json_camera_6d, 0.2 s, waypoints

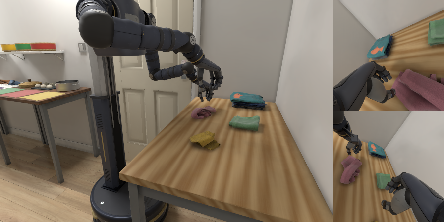R 177 -100 793, 11 92 37, 88 -27 40, 28, tips 15 26 124, 21 69 125, 4 68 125, -13 69 121, -27 71 109. L 242 -72 1140, 6 94 33, -97 13 -19, 26, tips 15 -26 125, 21 -68 125, 4 -68 125, -12 -68 121, -28 -71 109. Base. Camera 1172, -2 -95 -32
{"right": {"position": [0.177, -0.100, 0.793], "rotation": [-0.467, -0.278, 0.839, 0.877, -0.269, 0.399], "gripper": 0.028, "thumb": [0.015, 0.026, 0.124], "index": [0.021, 0.069, 0.125], "middle": [0.004, 0.068, 0.125], "ring": [-0.013, 0.069, 0.121], "little": [-0.027, 0.071, 0.109]}, "left": {"position": [0.242, -0.072, 1.140], "rotation": [0.228, 0.308, -0.924, -0.972, 0.135, -0.195], "gripper": 0.026, "thumb": [0.015, -0.026, 0.125], "index": [0.021, -0.068, 0.125], "middle": [0.004, -0.068, 0.125], "ring": [-0.012, -0.068, 0.121], "little": [-0.028, -0.071, 0.109]}, "base": [0.000, 0.000, 0.000]}

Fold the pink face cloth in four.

{"right": {"position": [0.177, -0.100, 0.793], "rotation": [-0.467, -0.278, 0.839, 0.877, -0.269, 0.399], "gripper": 0.027, "thumb": [0.015, 0.026, 0.124], "index": [0.020, 0.068, 0.125], "middle": [0.004, 0.069, 0.125], "ring": [-0.013, 0.069, 0.121], "little": [-0.027, 0.071, 0.109]}, "left": {"position": [0.242, -0.069, 1.143], "rotation": [0.370, 0.291, -0.882, -0.927, 0.180, -0.330], "gripper": 0.027, "thumb": [0.015, -0.026, 0.125], "index": [0.021, -0.067, 0.125], "middle": [0.004, -0.067, 0.125], "ring": [-0.012, -0.068, 0.121], "little": [-0.027, -0.071, 0.109]}, "base": [0.000, 0.000, -0.001]}
